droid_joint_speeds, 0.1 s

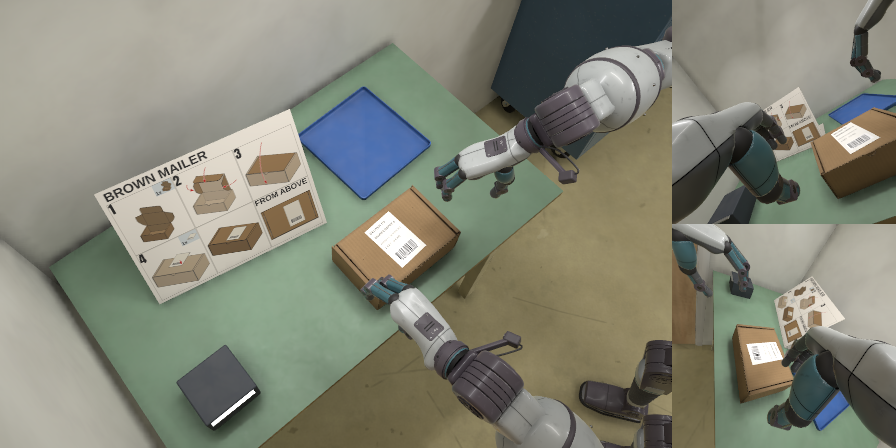R joints 68 45 -50 114 44 -79 39, 708 -154 211, 2 0 -100, 97 25 2, 77, tips 21 9 153, 30 106 155, 6 107 155. L joints 44 23 -17 103 43 -54 -9, 812 123 195, 43 -26 -87, -73 46 -50, 70, tips 21 -13 153, 30 -103 154, 6 -103 154. Torso joints 519. Base. Camera 817 481 1245, 12 -43 -90, -97 -26 -1

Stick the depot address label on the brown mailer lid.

[0.00, 0.01, 0.00, 0.01, 0.00, 0.00, 0.00, 0.33, 0.000, 0.000, 0.000, 0.000, 0.000, 0.000, 0.000, 0.000, 0.000, 0.00, 0.00, 0.00, 0.01, -0.01, 0.00, 0.01, 0.41, 0.000, 0.000, 0.000, 0.000, 0.000, 0.000, 0.000, 0.000, 0.000, 0.000, 0.000, 0.000, 0.00]
